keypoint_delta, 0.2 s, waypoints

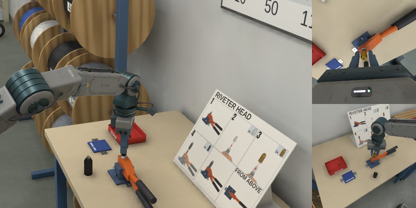R -62 742 1332, 0 100 0, -8 0 -100, 28. Camera 1703, 2 40 92, 100 -6 0

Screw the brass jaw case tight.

R499500500498501473504501528
